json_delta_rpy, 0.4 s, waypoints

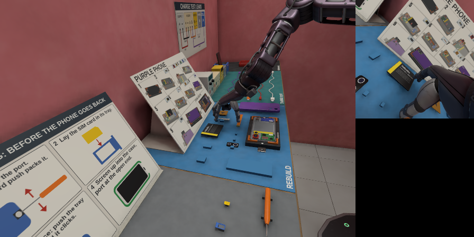R 319 -568 850, 0 0 -100, 45 -89 1, 71, tips 12 -1 105, 20 82 106, 5 83 105, -8 34 54, -18 33 49. Base. Camera 828 -134 1201, -49 -75 -45, -79 60 -12

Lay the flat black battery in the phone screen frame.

{"arm": {"position": {"x": 53.6, "y": -28.4, "z": -13.8}, "rotation": {"roll": -0.5, "pitch": -0.3, "yaw": -1.5}, "grip": 0.89, "thumb": {"thumb_x": 0.2, "thumb_y": -2.8, "thumb_z": -1.2}, "index": {"index_x": -0.3, "index_y": 0.5, "index_z": -1.3}, "middle": {"middle_x": 0.5, "middle_y": -0.6, "middle_z": 0.0}, "ring": {"ring_x": -0.5, "ring_y": 0.1, "ring_z": 0.7}, "little": {"little_x": -0.1, "little_y": 0.3, "little_z": 0.4}}, "base": {"forward": -0.1, "left": 0.0, "turn_left": 0.0}}
